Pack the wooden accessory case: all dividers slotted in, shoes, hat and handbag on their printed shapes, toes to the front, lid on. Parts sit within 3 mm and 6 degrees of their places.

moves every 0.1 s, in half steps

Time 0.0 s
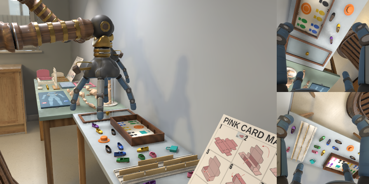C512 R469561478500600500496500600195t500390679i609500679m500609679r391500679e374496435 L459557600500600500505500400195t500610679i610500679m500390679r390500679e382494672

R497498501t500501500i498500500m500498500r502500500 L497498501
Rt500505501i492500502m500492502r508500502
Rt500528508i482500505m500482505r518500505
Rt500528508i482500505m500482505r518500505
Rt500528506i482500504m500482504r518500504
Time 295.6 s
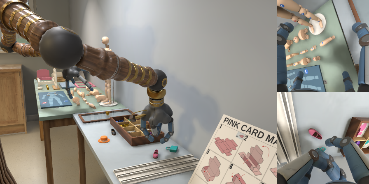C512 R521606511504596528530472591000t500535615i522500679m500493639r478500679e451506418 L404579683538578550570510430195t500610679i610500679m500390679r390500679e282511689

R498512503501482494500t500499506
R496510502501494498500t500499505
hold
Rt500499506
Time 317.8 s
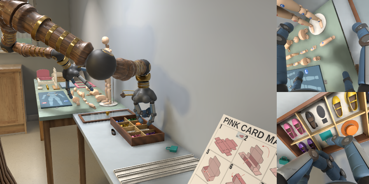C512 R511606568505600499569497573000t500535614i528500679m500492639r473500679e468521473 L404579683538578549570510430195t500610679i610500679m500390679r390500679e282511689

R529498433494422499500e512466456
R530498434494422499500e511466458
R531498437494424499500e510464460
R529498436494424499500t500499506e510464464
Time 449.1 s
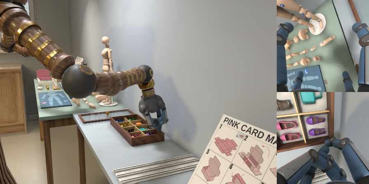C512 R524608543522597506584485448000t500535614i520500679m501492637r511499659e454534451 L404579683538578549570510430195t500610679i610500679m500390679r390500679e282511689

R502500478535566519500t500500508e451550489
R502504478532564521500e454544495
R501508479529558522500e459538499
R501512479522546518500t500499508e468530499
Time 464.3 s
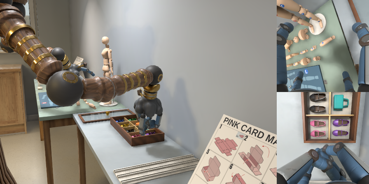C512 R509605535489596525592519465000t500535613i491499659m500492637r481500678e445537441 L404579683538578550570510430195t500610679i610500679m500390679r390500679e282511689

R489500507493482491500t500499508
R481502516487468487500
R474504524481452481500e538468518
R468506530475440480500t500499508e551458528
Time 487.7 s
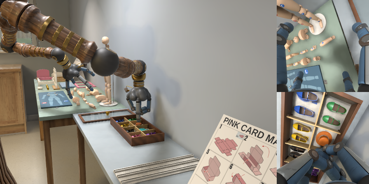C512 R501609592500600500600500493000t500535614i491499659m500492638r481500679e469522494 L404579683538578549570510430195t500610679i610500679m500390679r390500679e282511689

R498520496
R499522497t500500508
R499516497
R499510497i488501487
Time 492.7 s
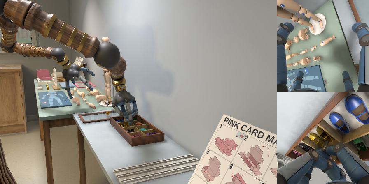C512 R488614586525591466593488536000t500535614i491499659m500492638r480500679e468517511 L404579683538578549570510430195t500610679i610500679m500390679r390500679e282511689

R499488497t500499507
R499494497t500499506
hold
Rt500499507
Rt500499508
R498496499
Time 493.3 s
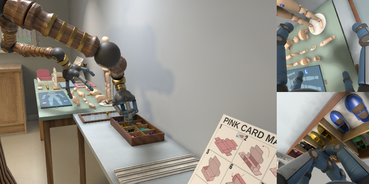C512 R488612586525591466593489536000t500535613i491499659m500492637r480500679e469516511 L404579683538578549570510430195t500610679i610500679m500390679r390500679e282511689

R498492499
R497482501t500499508
R496474500499498502500
R495470501497488505500t500499507
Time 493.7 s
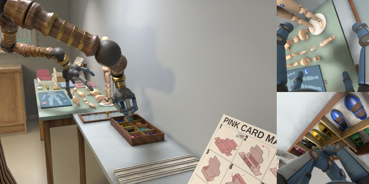C512 R488609586524591466592489537000t500535614i491499659m500492638r480500679e470515510 L404579683538578549570510430195t500610679i610500679m500390679r390500679e282511689

R493472500496476511500t500499506
R492480498491462518500e512474503
R492490493488448523500t500499507e512472503
R493498491486438527500t500499508e510476499
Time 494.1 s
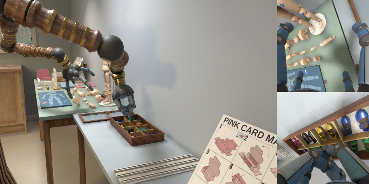C512 R486605586522592467574506567000t500535613i490499659m500492637r480500679e472510510 L404579683538578549570510430195t500610679i610500679m500390679r390500679e282511689

R493504489488434528500e510478499
R493506489488432528500
R493506489487430529500t500499508
R493506489487430529500
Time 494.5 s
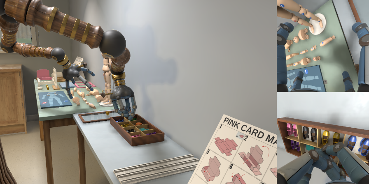C512 R485607584519593469527526593000t500535614i491499659m500492638r480500679e474505508 L404579683538578549570510430195t500610679i610500679m500390679r390500679e282511689

R495506490490430529500t500499507e508480498
R496504488491430527500t500499506e510476499
R496504488491430527500e508482495
R493506489491430527500t500499507e505486496
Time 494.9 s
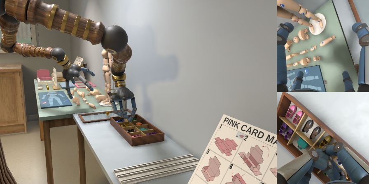C512 R484608583516594471477532592000t500535613i490499659m500492638r480500679e476501507 L404579683538578549570510430195t500610679i610500679m500390679r390500679e282511689

R493506489492430525500t500499508e505484499
R493506489493430526500e505486499
R493504489494430525500e505488499
R496502491495436520500t500499508
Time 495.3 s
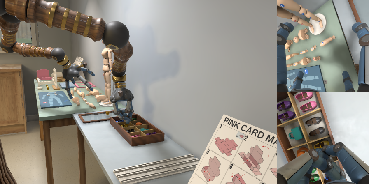C512 R482610581513595473427527563000t500535613i490499659m500492637r480500679e478497505 L404579683538578549570510430195t500610679i610500679m500390679r390500679e282511689

R493504491496446519500
R495502492496462514500t500499507
R499502495498478508500t500499506
R499500497500490504500
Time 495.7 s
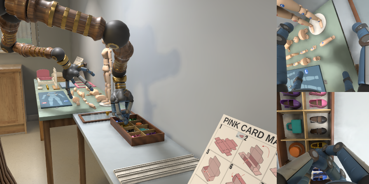C512 R482610580511596474409520537000t500535613i490499659m500492638r480500679e478496505 L404579683538578549570510430195t500610679i610500679m500390679r390500679e282511689

Rt500499507
Rt500499508
hold
hold
R498498499504508498500t500499508
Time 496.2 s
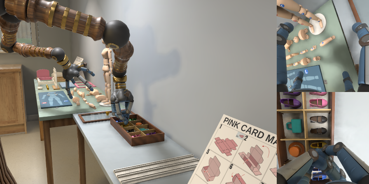C512 R482610580510596474409519537000t500535613i490499659m499492638r480500679e478496504 L404579683538578549570510430195t500610679i610500679m500390679r390500679e282511689

R498498503507518497500
R497498510509530496500t500499507e498508499
R497498517513544494500t500499506e498510496
R497498521516558493500
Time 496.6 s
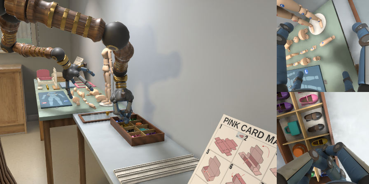C512 R481610583507598480424519562000t500535613i490499659m499492638r480500679e478498503 L404579683538578549570510430195t500610679i610500679m500390679r390500679e282511689

R496498523518566494500t500499507
R496498526519570495500t500499508
R496498526518572497500e491530483
R496498526517572499500e490528485
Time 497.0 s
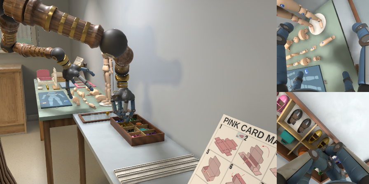C512 R480610589503599489462511592000t500535613i490499659m499492637r480500679e477505499 L404579683538578549570510430195t500610679i610500679m500390679r390500679e282511689

R496496526516572500500t500499508e489532484
R496498526517574503500e487536483
R496498526515574507500t500499507e485536486
R494498525514572508500t500499506e485536491
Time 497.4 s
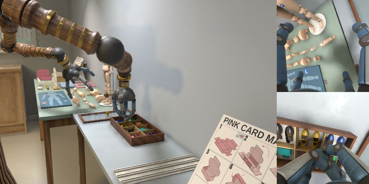C512 R480610596497600500517500599000t500535614i490499659m499492638r480500679e474512495 L404579683538578549570510430195t500610679i610500679m500390679r390500679e282511689

R496498526511572509500e483536490
R496498526510572511500t500499507e482536491
R496498526512570512500t500499508e481536493
R497498521509562512500
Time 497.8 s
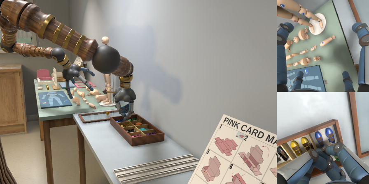C512 R479610602492599511566497575000t500535613i490499659m499492637r480500679e470520493 L404579683538578549570510430195t500610679i610500679m500390679r390500679e282511689

R495498516507550511500
R497498510505536508500t500499508
R499498506504522505500
R499498502502510504500t500499507
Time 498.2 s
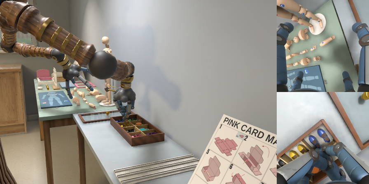C512 R479610606489598518586500551000t500535614i490499659m499492638r480500679e467525492 L404579683538578549570510430195t500610679i610500679m500390679r390500679e282511689

Rt500499506
hold
Rt500499507
Rt500499508i505501506r507500499
Ri513501511r516500491
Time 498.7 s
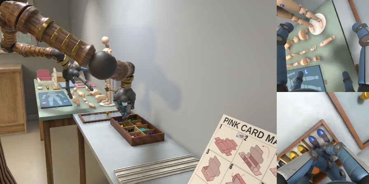C512 R479610606489598518586500551000t500535614i492499662m500492638r483500679e467525492 L404579683538578549570510430195t500610679i610500679m500390679r390500679e282511689

Ri514501511r516500491
Ri514501510r516500491
Rt500500508i515500509r515500490
Rt500499506i514500508r515500490
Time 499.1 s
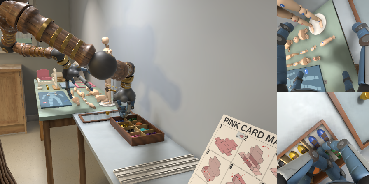C512 R478610606489598518586500551000t500535614i513500676m500492639r497500670e467525492 L404579683538578549570510430195t500610679i610500679m500390679r390500679e282511689

Rr514500489
Rr513500489
Rr513500488
Rt500500507r512500488
Rt500500508r512500488
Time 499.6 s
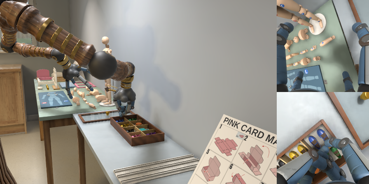C512 R479610606489598518586500551000t500534614i520500679m500491638r509500661e467525492 L404579683538578549570510430195t500610679i610500679m500390679r390500679e282511689

Rm500493489r512501487
hold
R499500497r512501487
R499508497t500499507
R498516499t500499506
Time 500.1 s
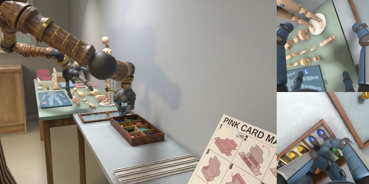C512 R479610606489598518586500551000t500535614i520500679m500492638r510500660e467525492 L404579683538578549570510430195t500610679i610500679m500390679r390500679e282511689

R498520499e498504508
R499522497t500499507e498504508
R499516497t500499508
R498510496
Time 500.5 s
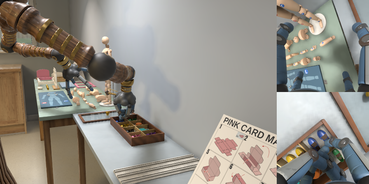C512 R479615606489598518586501551000t500535614i520500679m501492638r510499660e466527493 L404579683538578549570510430195t500610679i610500679m500390679r390500679e282511689

hold
hold
R501500494
R502500492t500499506i501500499
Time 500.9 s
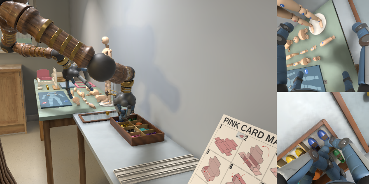C512 R479616606489598518586500551000t500535614i520500679m501492638r510500660e466527492 L404579683538578549570510430195t500610679i610500679m500390679r390500679e282511689

R501498491
hold
R499492497t500499507
R498486499t500499508i499499501
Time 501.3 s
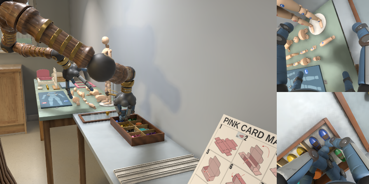C512 R479616605489598518586500551000t500535613i520500678m501492638r510499660e466527492 L404579683538578549570510430195t500610679i610500679m500390679r390500679e282511689

R498480499
R498480499i499500501
R499486497
hold
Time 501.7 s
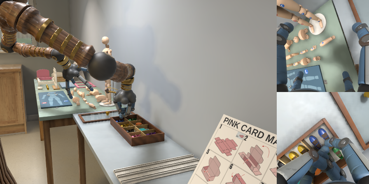C512 R479612605489598518586500551000t500535614i520500679m501492638r510499660e466526491 L404579683538578549570510430195t500610679i610500679m500390679r390500679e282511689

Rt500499506
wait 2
R498496499t500499507
R498492499t500499508
R499482497t500500508
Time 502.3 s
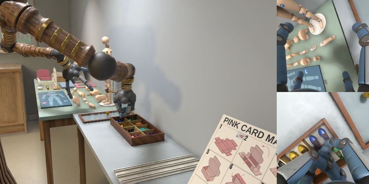C512 R479611605489598518586500551000t500535613i520500679m501492638r510499659e467526491 L404579683538578549570510430195t500610679i610500679m500390679r390500679e282511689

R503472495499498497500
R513468494497488493500e516470508
R522470495495474492500t500499508m499493490e522460518
R537478497493458489500t500499507e523456535
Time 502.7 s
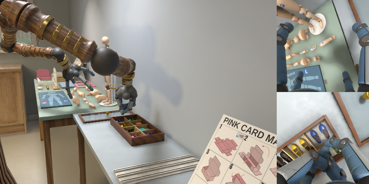C512 R482605604491598515580498560000t500535614i520500679m501492638r510500660e470520492 L404579683538578550570510430195t500610679i610500679m500390679r390500679e282511689

R546490497489446484500t500499506m499493490e522454546
R548496498486442485500e516456554
R543500498487446487500t500499507e510464553
R532500498491460492500t500499508e506474541
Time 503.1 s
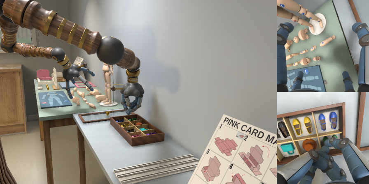C512 R491604604497600504553498585000t500535613i520500679m501492638r510500659e474511501 L404579683538578549570510430195t500610679i610500679m500390679r390500679e282511689

R520500498494476494500
R508498498498488496500
R502498497
hold
